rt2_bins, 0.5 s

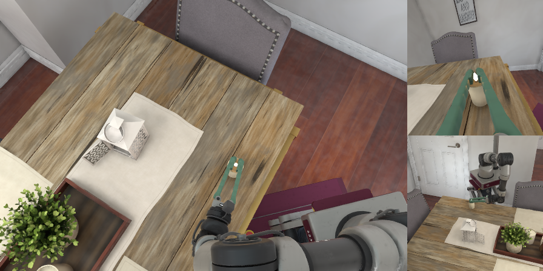R 310 -302 81, -53 -83 -16, -84 54 0, 5. Camera 457 -89 978, -7 -34 -94, -97 23 -1

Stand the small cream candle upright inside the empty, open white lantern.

0 186 118 151 128 128 141 242
